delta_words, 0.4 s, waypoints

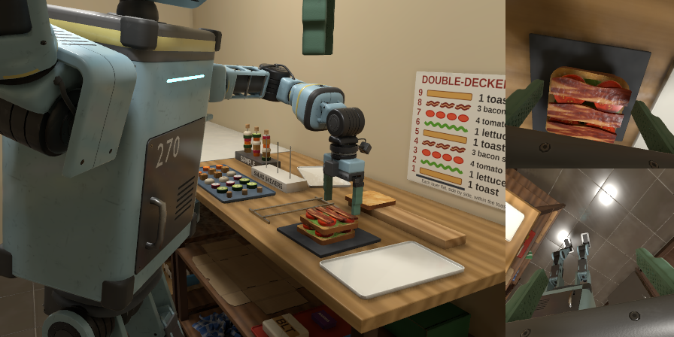R 71 -10 486, 0 100 0, -23 0 -97, 110. L 226 370 1063, 0 100 1, 41 1 -91, 110. Base. Camera 457, 0 25 97, 100 0 0

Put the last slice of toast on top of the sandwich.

R right 0 L right 5 up 24 away 17 tipaway 8 cw 14 tipright 3 close 42 B500500500
